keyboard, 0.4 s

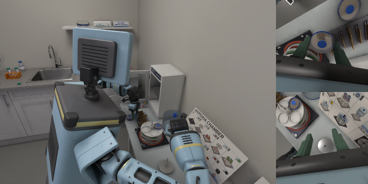R 222 616 611, 16 82 55, 95 2 -31, 50. L -6 739 951, 8 100 -3, 40 0 92, 58. Base. Camera 850, 1 49 87, 100 -2 0

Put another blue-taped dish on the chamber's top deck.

L> d41 r10 s76 x5
